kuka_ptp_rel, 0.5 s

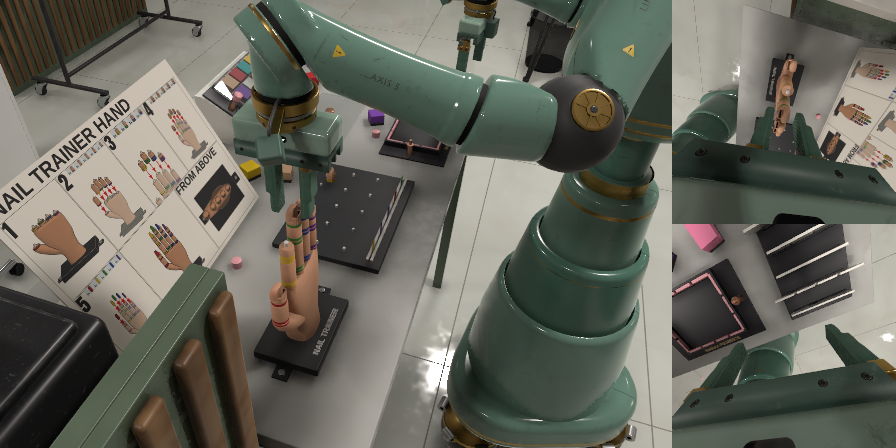R joints 6 -1 -9 100 48 -132 57, 366 -189 107, 0 0 -100, 0 -100 0, 110. L joints 7 54 16 86 102 -136 -43, 344 587 261, -1 0 -100, 99 17 -1, 28. Torso joints 498. Base. Camera 46 1017 693, 36 -65 -67, -87 -49 1

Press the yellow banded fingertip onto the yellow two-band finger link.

R: PTP_REL {A1 0.05, A2 0.01, A3 0.00, A4 -0.07, A5 0.00, A6 0.02, A7 -0.01}
L: PTP_REL {A1 1.10, A2 4.87, A3 -4.94, A4 4.01, A5 6.81, A6 -0.18, A7 11.09}
